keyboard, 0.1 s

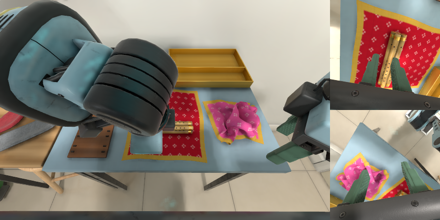R 212 239 98, 0 100 0, -63 0 -78, 59. L -28 299 153, 1 96 29, 0 -29 96, 23. Base. Head 0 54. Camera 364, 0 81 58, 100 0 0

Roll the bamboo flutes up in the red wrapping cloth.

R> a11 f5 q4 x6 L> a6 s2 k1
